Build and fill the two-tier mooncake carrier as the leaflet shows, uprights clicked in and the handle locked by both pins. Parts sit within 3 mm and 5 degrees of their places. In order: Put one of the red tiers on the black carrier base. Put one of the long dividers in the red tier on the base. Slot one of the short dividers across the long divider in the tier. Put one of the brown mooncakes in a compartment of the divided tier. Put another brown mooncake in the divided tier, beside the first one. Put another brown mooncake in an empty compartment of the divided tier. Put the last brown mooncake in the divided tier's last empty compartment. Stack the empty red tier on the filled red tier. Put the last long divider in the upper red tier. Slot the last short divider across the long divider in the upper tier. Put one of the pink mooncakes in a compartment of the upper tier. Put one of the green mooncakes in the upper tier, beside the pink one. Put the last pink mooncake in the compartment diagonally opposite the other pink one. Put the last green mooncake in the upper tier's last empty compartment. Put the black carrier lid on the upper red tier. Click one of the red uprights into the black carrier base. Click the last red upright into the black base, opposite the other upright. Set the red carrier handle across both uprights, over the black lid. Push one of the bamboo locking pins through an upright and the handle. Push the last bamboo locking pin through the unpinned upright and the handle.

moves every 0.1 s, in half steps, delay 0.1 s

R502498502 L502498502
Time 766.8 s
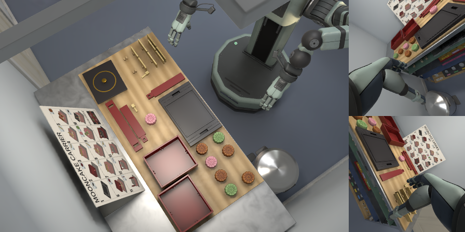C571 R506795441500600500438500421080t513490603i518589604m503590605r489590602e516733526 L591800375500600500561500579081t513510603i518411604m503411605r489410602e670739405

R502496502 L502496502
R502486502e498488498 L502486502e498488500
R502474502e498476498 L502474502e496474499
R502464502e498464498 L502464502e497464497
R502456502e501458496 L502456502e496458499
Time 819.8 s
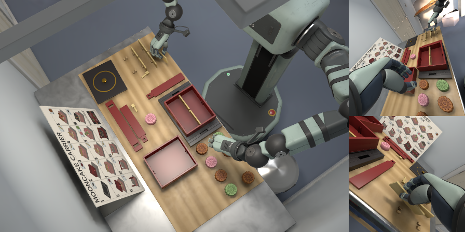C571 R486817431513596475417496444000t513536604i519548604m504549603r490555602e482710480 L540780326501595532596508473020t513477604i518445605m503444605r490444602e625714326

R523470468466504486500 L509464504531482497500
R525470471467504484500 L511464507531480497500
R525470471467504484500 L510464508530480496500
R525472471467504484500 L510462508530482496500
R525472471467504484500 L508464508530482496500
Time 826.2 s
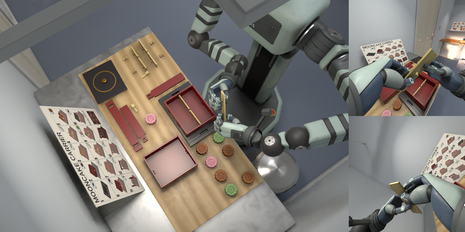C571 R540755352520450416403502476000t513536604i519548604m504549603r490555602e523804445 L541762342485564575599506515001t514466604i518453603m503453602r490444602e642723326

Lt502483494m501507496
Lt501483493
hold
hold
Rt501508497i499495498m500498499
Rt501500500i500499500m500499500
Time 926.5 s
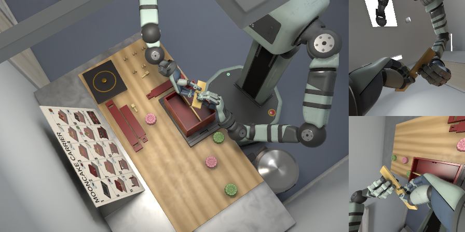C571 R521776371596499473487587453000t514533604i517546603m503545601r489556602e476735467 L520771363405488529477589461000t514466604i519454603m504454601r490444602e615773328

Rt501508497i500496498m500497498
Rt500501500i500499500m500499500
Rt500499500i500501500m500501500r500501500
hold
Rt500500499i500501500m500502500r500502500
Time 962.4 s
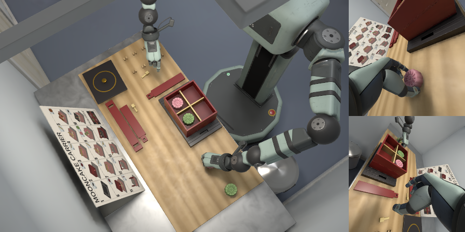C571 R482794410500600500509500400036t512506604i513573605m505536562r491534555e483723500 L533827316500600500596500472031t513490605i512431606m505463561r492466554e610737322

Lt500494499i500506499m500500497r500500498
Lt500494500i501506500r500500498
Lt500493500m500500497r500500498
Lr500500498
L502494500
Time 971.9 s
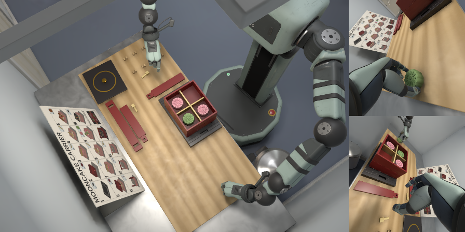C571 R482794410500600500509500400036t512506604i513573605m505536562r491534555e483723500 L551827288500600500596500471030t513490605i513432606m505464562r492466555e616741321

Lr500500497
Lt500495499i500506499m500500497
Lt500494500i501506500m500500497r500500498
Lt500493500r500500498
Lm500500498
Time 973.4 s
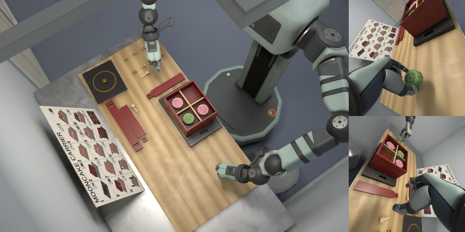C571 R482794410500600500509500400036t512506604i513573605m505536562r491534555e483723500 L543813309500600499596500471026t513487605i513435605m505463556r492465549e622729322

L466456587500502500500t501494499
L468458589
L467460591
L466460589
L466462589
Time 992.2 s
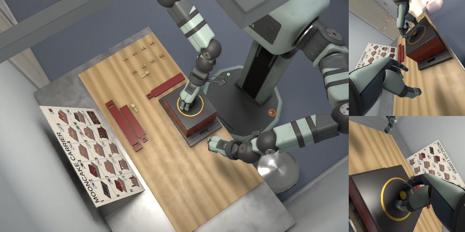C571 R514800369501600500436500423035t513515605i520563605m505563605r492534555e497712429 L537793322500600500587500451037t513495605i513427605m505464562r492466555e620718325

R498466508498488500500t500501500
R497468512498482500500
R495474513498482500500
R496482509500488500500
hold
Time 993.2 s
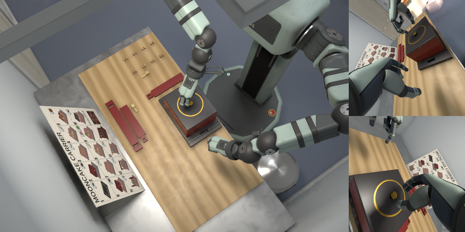C571 R513793371501600499447500415034t513516605i520563605m505563605r491534555e493708438 L537793322500600500587500451037t513495605i513427605m505464562r492466555e620718325

Rt500489501i500512502m500508501r500498512
Rt500480500i499518501m499518501r499507532
Rt500478498i498521498m498523500r498538544
Rt500484497m498518499r498552534
Rr499543513
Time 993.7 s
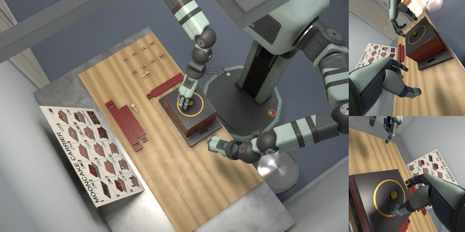C571 R513793371501600499447500415080t513493604i518587605m504586606r490564603e493708438 L537793322500600500587500451037t513495605i513427605m505464562r492466555e620718325

Rr500524500
Rr500511498
Rr500506499
Lt500501500i500498500m500500502
Lt500505501i501493501m499498515r500501508
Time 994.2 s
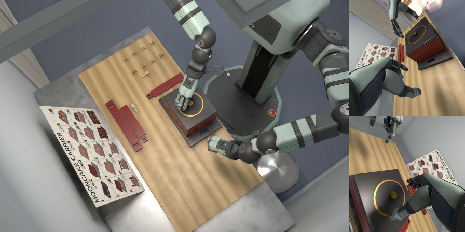C571 R513793371501600499447500415080t513490603i518589604m503589605r489590602e493708438 L537793322500600500587500451037t513495605i513427605m505464562r492466555e620718325

Lt500511500i503488500m498482534r499494530
Lt500513499i505488499m498462539r498472544
Lt500510498i504492498m499454526r498450536
Lm500468510r499454517
Lm500480500
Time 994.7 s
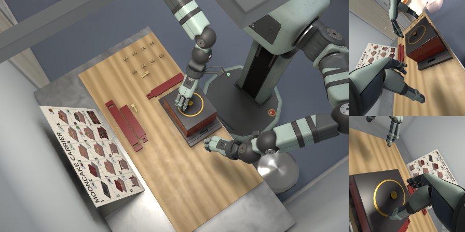C571 R513793371501600499447500415080t513490603i518589604m503589605r489590602e493708438 L537793322500600500587500451080t512509604i517414605m503420606r490424604e620718325

Li500497499r500486498
hold
hold
R493486515498490502500t500503501i500499500
R483472529498482502500t500510502i500496501m500496500r500496500
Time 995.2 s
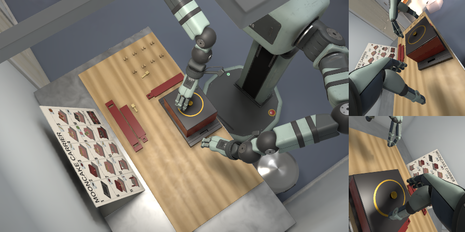C571 R513792372501600498449499414080t513490603i518588604m503589605r489590602e492707440 L537793322500600500587500451081t512510603i517412605m503410605r489410602e620718325

R473464545498474500500t500513502i500493501m500493500r500493500
R468464559498466500500t500514501i500491501m500490500r500490500e454514613
R463470565498464500500t500512500i500490500m500489500r500490500e456528625
R458484567498464500500t500509500i500490500m500489500r500489500
R459504565498462502500t500503500i500490500m500489500r500489500
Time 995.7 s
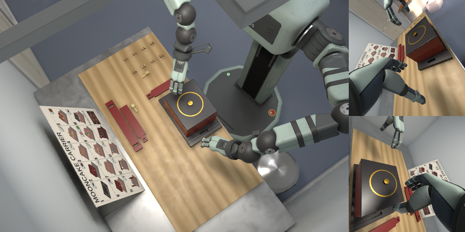C571 R503784386502600497476497403054t513508605i518575605m503575605r489576602e481711470 L537793323500600500587500451081t512510603i517412605m503410605r489410602e620718325

R463522564498462502500t500503500i500496500m500495500r500495500
R467540556500464502500i500496500m500496500r500496500
R471556547500464502500t500505500i500499500m500501500
R477566538498462500500t500499500m500499500r500499500
R481570531498462500500t500501500i500498500m500499500r500499500
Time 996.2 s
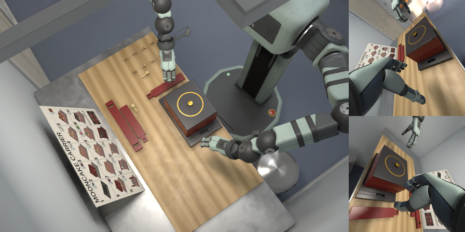C571 R495796400503600496511495401044t513512605i518569606m503570605r490569602e479726491 L537793323500600500587500451081t512510603i517412605m503410605r489410602e620718325

R487574524498464502500t500499500i500499500m500498500
R489576520498464502500
R493576515498462502500e490536481
R495576511498464502500
R498568508498468502500
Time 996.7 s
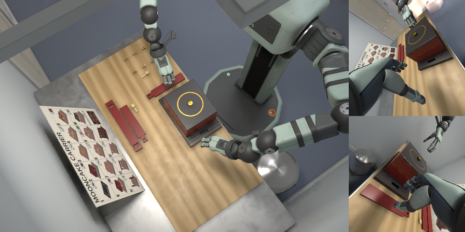C571 R492817404504600495544493410043t513512605i518568606m503568605r490568602e477735489 L537793323500600500587500451081t512510603i517412605m503410605r489410602e620718325

R499556504498474502500
R502532502500484502500
hold
hold
hold
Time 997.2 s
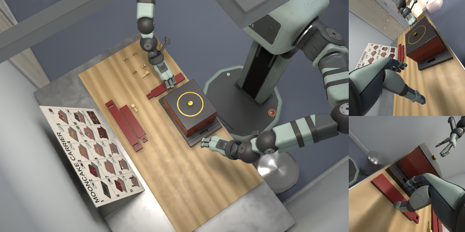C571 R492824405504600495555493417043t513512605i518568606m503568605r490568602e476738484 L537793323500600500587500451081t512510603i517412605m503410605r489410602e620718325

hold
hold
hold
R502498498
hold
hold
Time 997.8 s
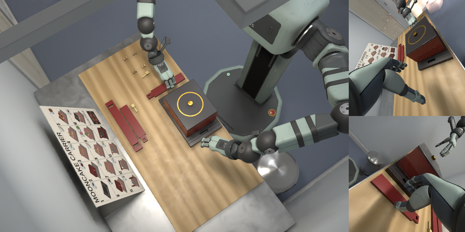C571 R492824404504600495555493417043t513512605i518568606m503568605r490568602e476738484 L537793323500600500587500451081t512510603i517412605m503410605r489410602e620718325

hold
R502514502
R503528503
R503530503
R502526502
R502520500
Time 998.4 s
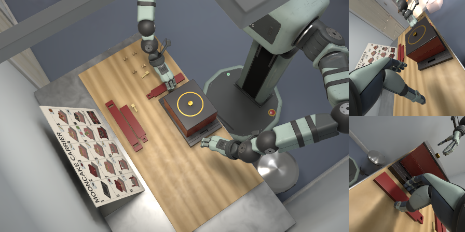C571 R492830405504600495555493417043t513512605i518568606m503568605r490568602e476740482 L537793323500600500587500451081t512510603i517412605m503410605r489410602e620718325

R502514500
hold
hold
R502510502504500499500
Rm500502501
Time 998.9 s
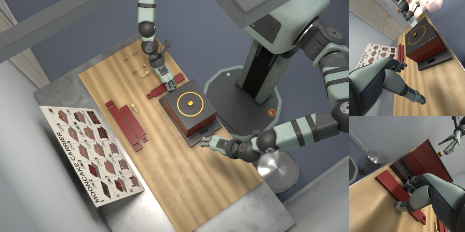C571 R492831404505600493555491417043t513512605i518568606m504567605r490568602e476741482 L537793323500600500587500451081t512510603i517412605m503410605r489410602e620718325

hold
R502506502
R502490502
R505472503
R515462507
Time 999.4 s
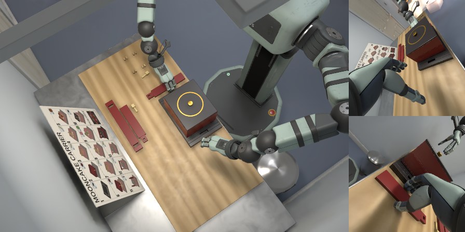C571 R492828405505600494555493417044t513511605i518568606m504568606r490568602e476740483 L537793322500600500587500451081t512510603i517412605m503410605r489410602e620718325

R523468515
R519480515m500499500
hold
hold
hold
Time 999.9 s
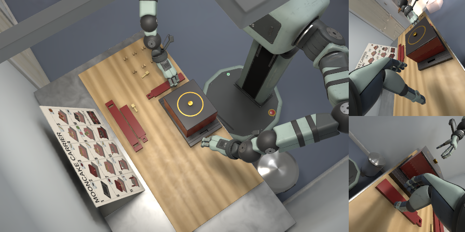C571 R495824407505600495555493417044t513511605i518568606m504568606r490568602e477737486 L537793323500600500587500451081t512510603i517412605m503410605r489410602e620718325

R500514498
R500528500
R502532502
R502526500
R502520500
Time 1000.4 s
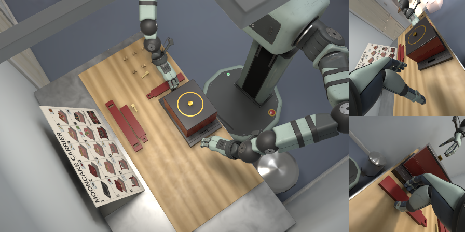C571 R495830406505600495555493417043t513511605i518568606m504567606r490568602e476740483 L537793323500600500587500451081t512510603i517412605m503410605r489410602e620718325

R502514500
Rm499502500
hold
hold
hold
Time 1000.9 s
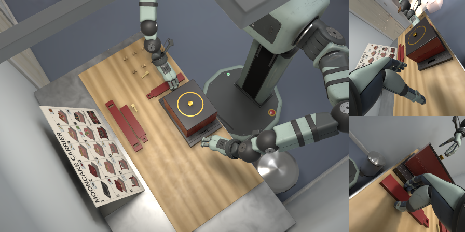C571 R495831406505600493555491417043t513511605i518568606m503567605r490568602e476741483 L537793323500600500587500451081t512510603i517412605m503410605r489410602e619718325

R502492502e498498502
R503474503e500488508
R513464507e503484513 L502498500
R523466515
R520480513
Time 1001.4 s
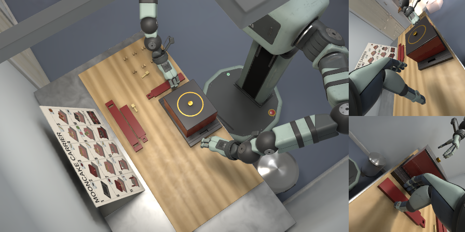C571 R497825408505600495555493417044t513511605i518568606m503568605r490568602e477738487 L537793322500600500587500451081t512510603i517412605m503410605r489410602e620717325

R508494508
hold
hold
hold
R502498500
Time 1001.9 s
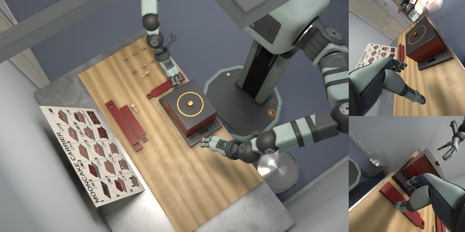C571 R498825409505600495555493417044t513511605i518568606m503568605r490568602e477738488 L537793322500600500587500451081t512510603i517412605m503410605r489410602e620718325

R504506501
R504518501500500502500
R502528502
R502528502
R502522500
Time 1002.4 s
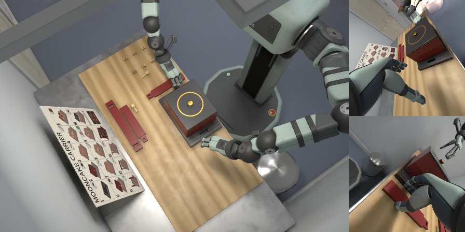C571 R498830409504600495555493417044t513511605i518568606m503568605r490568602e477740486 L537793323500600500587500451081t512510603i517412605m503410605r489410602e620718325

R502516500
R502514502
hold
hold
Rm500501501
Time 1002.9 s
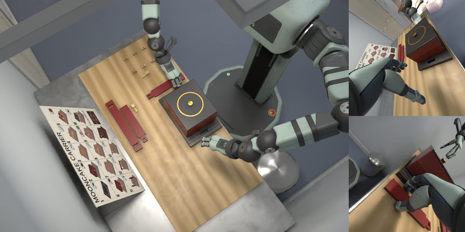C571 R498831408504600492555491417043t513511605i518568606m503567605r490568602e476741486 L537793323500600500587500451081t512510603i517412605m503410605r489410602e619718325

hold
R501510504m500501501
R501508504
R501508506
R501510506
R500512508507500504500
R500512510511500505500
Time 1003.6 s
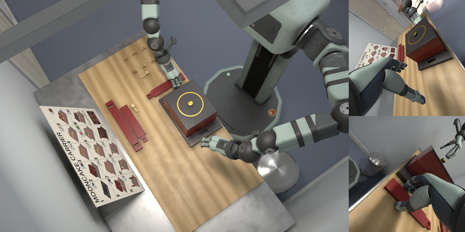C571 R498831409503600493555493417045t513511605i518568606m503570605r490568602e477741486 L537793323500600500587500451081t512510603i517412605m503410605r489410602e619718325

R498512510513500505500
R498512508513500505500
R499504506507500506500
hold
Rt498498500m500499500
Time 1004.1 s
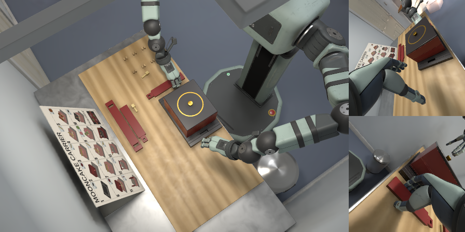C571 R497832410500600500556500417044t513512605i518568606m503569606r490568602e476740484 L537793322500600500587500451081t512510603i517412605m503410605r489410602e620718325

hold
hold
Rt500503500i500497500m500496500r500496500
Rt500505500i500495500m500494500r500495500
Ri500495500r500495500
Rt500505500i500494500m500494500r500495500
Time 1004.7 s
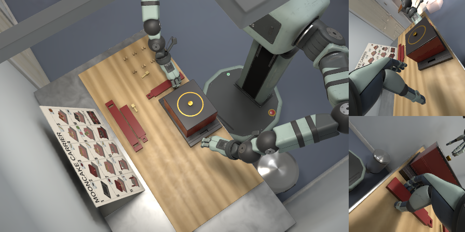C571 R497832410500600500556500417040t512513605i518565606m503566606r490564602e476740484 L537793322500600500587500451081t512510603i517412605m503410605r489410602e620718325

Rt500505500i500494500m500494500r500494500
Ri500494500m500494500r500494500
Rt500500499i500493500m500494500r500500499
Ri500492499m500499499
Ri500491499
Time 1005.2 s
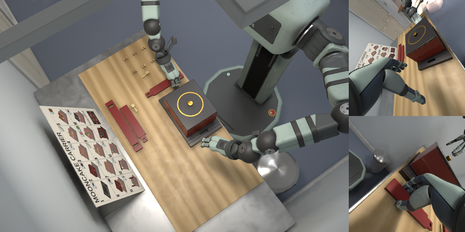C571 R497832410500600500556500417034t512513605i518560606m503559606r489560602e476740484 L537793322500600500587500451081t512510603i517412605m503410605r489410602e620718325

Ri500495499m500498499
Rt501509499i500494498m500496499
Rt501516498i499491497m500495499r500499500
Rt502520497i499489497m500494499
hold
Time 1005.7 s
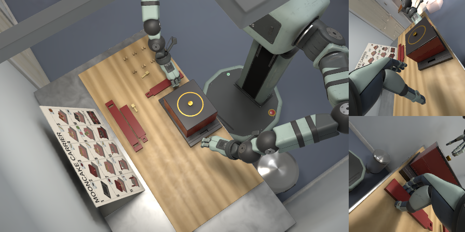C571 R497832410500600500556499417031t513514604i518558605m503559605r489561602e476740484 L537793322500600500587500451081t512510603i517412605m503410605r489410602e620718325

Ri500488497r500499500
Rt501517496m501493498
Rr500499500
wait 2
R501486506 L499484504509494496500t500497501i500503501m500504500r500504500
R501466506500500500500 L497468503521486490500t500494501i500507501m500507500r500508500
R504440499485496501500 L497460505525482489500t500491501i500510500m500510500r500510500
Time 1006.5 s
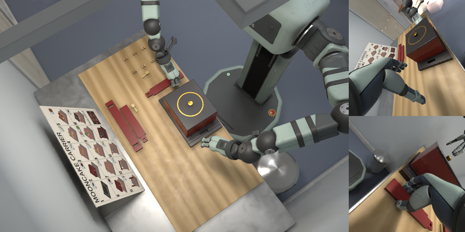C571 R497830411500600500556500417031t513515604i518558605m504558606r489560602e477738486 L537791323502600505589501454081t512509604i517414605m503413605r490413602e619717325

R512426494472490504500 L497460505527482488500t500490500i500509499m500511500r500510500
R520424486466488505500e515500553 L497460505529482488500t500489500m500511500r500510500
R526426475464488504500 L499462504529482488500t500494500i500501499m500505500r500505500
R530432468465488502500 L497462503527482488500t500496500i500504500m500505500r500505500
R531434464464488504500 L497462503527482488500t500497500i500503500m500501500
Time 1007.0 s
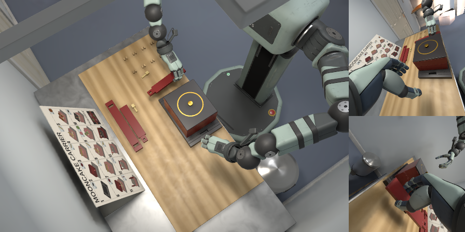C571 R501811406498596473563480425031t513515604i518558605m504558606r490560602e480737498 L536780325510594532595500470057t512495605i517425605m503426605r490426602e617717325

R531438462464488504500i499489497r500499500 L497462503529482490500t500494500i500505500m500501500
R533440460464488504500 L499462504527482490500t500498500i500502500m500501500
R537440461464486504500 L499462504527482488500t500497500i500503500m500502500
R538442459462486504500 L499462506527482488500t500501500i501500500m500501500
R536444457462488504500 L499462506529482488500
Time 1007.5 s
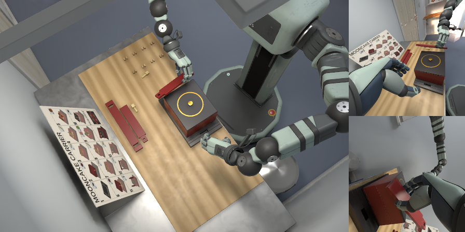C571 R510794394500582443572460443031t513515604i518558605m504558606r490559602e480737498 L535769326512581557599495486048t512491605i517430605m503429605r490429602e616717325

R537446455464488504500 L499462506529482488500i500499500
R537446455464488504500 L499464504527482490500
R539448455464488504500 L499462504527482490500
R539448455464488504500 L501462506529482488500
R539450453462488504500e487518446 L500462508529482488500
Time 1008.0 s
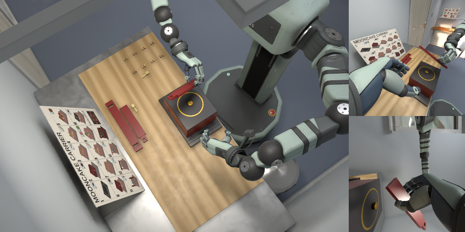C571 R520779380506558419579448468031t513515604i518558605m504558606r490559602e477738488 L534758328509562578599486500050t512492605i518430605m503429605r490429602e616720325

R540452451463488502500e489522440 L499464506527482488500
R540452451465488502500e492520437 L498462508527482488500
R540454451464488504500 L500462508529482490500
R540454450464488504500 L500462508529482490500
R542456448464488504500 L500464510527482488500
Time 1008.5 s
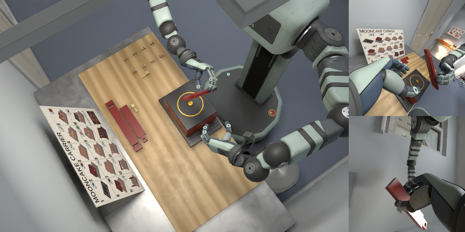C571 R531765366515528405582443496031t513515604i518558605m504558606r490559602e475743470 L533747330500538592596473511050t512492605i518430605m503429605r490429602e620723323

R542460448464488504500 L500464510527482488500
R537468453467490503500 L499464512529482488500
R531478462473492502500 L499462512529482488500
R519488480485494503500m500493497r500499500 L497464516527482488500e510530494
L495466523527482490500
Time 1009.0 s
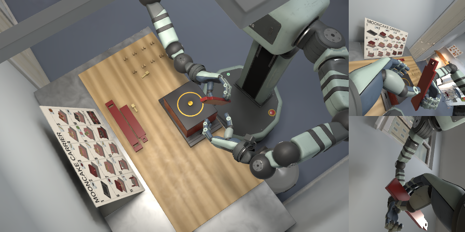C571 R541756353524501403583448520031t513515604i518558605m504558606r490559602e478748453 L532737332487513598589458518050t512492605i518430605m503429605r490429602e625729322

L495478534520486492500
L493490539513492495500
L496496528507496497500
hold
hold
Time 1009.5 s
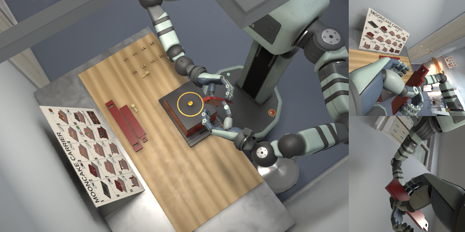C571 R541755353524501403583449520031t513514604i518558605m504558605r490558602e478748453 L530733339478501598585451520050t512492605i518430605m503429605r490429602e628735321

hold
R502498502
hold
L501498506
L500498508
hold
